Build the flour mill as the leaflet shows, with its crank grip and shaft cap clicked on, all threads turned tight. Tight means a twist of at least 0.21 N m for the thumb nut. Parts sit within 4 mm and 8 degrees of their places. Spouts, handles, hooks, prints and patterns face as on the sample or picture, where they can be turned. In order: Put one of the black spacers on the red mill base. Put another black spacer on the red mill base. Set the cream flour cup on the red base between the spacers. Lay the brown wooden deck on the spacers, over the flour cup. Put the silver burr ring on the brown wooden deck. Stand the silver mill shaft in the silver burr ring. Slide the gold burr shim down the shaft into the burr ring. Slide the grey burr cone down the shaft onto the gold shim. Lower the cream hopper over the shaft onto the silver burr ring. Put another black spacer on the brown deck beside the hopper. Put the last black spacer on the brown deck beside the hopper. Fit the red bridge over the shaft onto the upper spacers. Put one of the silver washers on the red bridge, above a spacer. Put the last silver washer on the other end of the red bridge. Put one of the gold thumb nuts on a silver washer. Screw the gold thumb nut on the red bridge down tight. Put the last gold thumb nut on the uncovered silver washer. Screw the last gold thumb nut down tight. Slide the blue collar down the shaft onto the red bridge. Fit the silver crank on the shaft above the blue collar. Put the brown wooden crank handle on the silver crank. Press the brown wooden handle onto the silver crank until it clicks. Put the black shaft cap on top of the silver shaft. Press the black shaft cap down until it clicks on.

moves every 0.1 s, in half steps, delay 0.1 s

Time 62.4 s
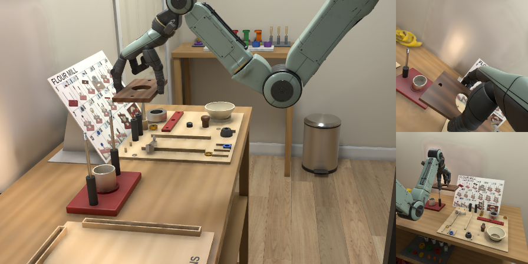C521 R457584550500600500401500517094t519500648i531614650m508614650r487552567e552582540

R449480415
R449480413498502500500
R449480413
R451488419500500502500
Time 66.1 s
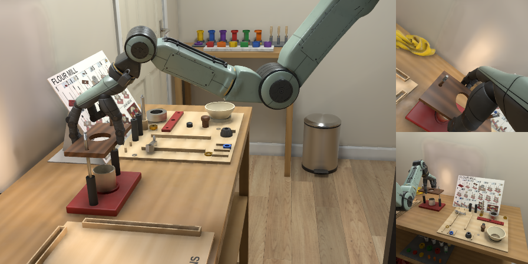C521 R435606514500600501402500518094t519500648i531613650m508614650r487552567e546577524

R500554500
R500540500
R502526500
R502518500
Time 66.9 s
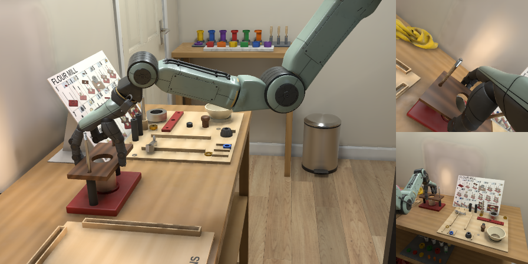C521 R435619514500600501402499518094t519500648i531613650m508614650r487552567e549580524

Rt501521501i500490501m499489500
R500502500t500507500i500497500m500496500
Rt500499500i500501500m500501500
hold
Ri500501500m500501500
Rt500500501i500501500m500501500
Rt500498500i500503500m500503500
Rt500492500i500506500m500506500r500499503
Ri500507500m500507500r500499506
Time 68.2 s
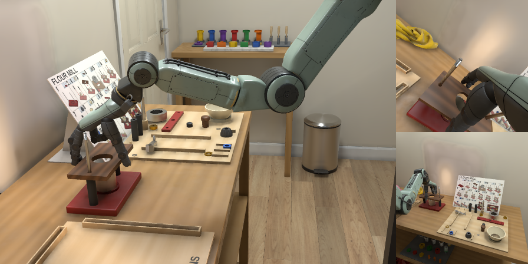C521 R435619514500600502402499518113t519490648i531622650m508623650r487550575e549580524

R500476500
R500486500
R500496500
hold
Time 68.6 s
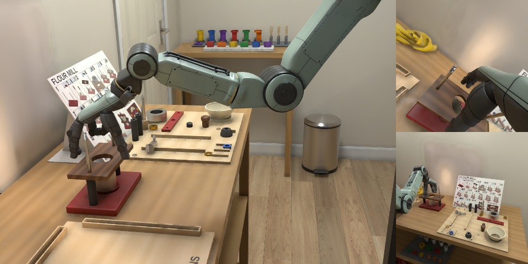C521 R435614514499600502402499518112t520490648i531622650m508622650r487548579e548579524

hold
R500482500t500505500i500496500m500496500
R500460502t500508500i500492500m500492500
R503432512500502500500t500510500i500490500m500490500
R504414526500504500500t500505500i500495500m500495500
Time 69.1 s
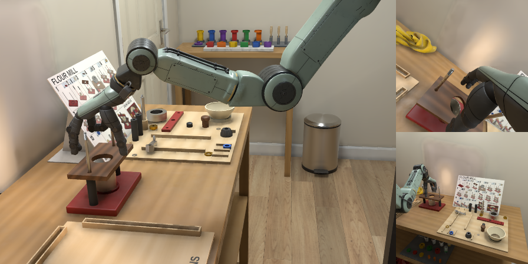C521 R435610514499600501402499518103t520495649i531617650m508618650r487548579e547579524

R507414552500508498500t499505500i500495500m500495500
R511430575500514498500t500507500
R514456593500518500500t500502500i500499500m500499500
R516482605500518500500i500499500m500499500
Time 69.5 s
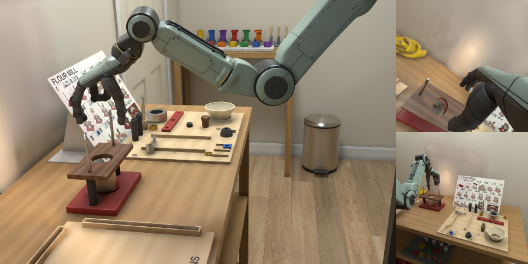C521 R436593525499600501403499525087t519504649i531609650m508610650r487548579e543576527

R517496609500518498500
R517500609500520498500
R517504607500520500500
R517504607500520500500
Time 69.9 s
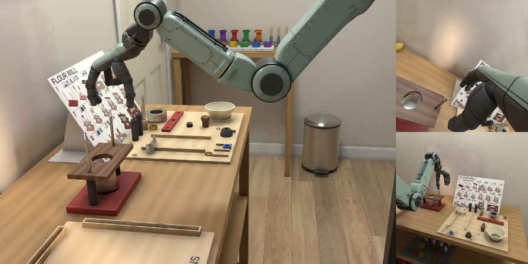C521 R440590548500600501408500539086t520504649i531609650m508609650r487548579e544577536

R517502609502520500500
R517502609502520500500
R517504607500520500500
R517504607500520500500
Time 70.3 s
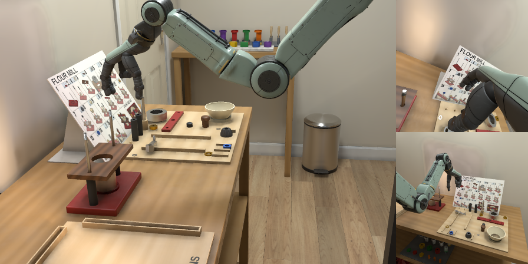C521 R444591572500600501415500552086t520504649i531609650m508609650r487548579e545577545

R517504607502520500500
R517502607502518500500
R517504607500518500500
R517502607500520500500
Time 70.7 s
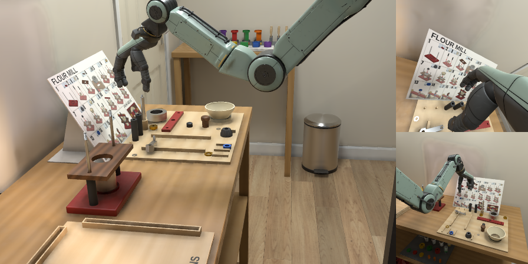C521 R448592597500600500423500564086t520504649i531609650m508609650r487548579e546575555

R517502609502520500500
R517504607502520500500
R516508603502520502500
R516512599502518502500
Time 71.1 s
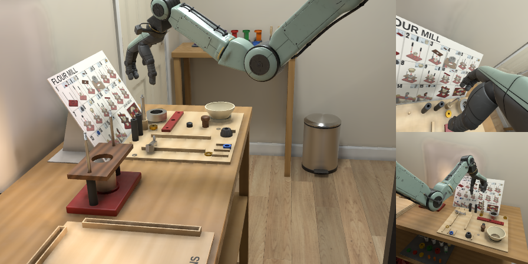C521 R452593621501600500434501575086t520504649i531609650m508609650r487548579e545570565

R516524591500516500500
R513534581500514500500
R510548568502512500500
R507554556502510502500
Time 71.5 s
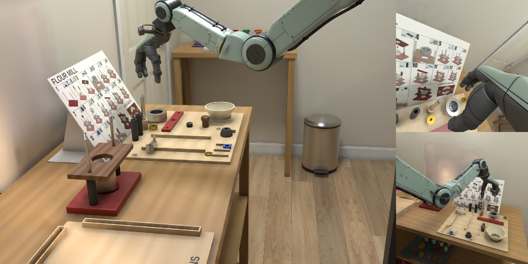C521 R455598641501600499444501583086t520504649i531609650m508609650r487548579e544565574

R507560542502508502500
R504562530502506502500
R501562520502504500500
R501560512
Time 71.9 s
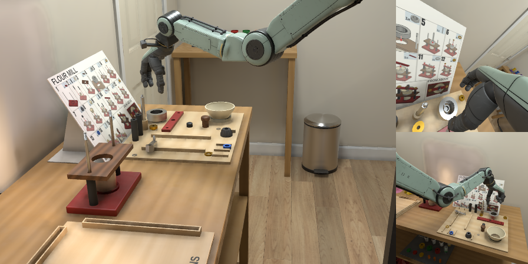C521 R457611652500600499450501586086t520504649i531609650m508609650r487548579e545563578

R500558504502502502500
R500556500
R500546500
R500534500
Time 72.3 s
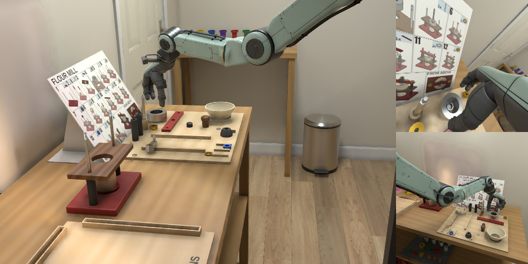C521 R457624654500600500451500587086t520504649i531609650m508609650r487548579e545563579

R500520500500500500500
hold
hold
hold
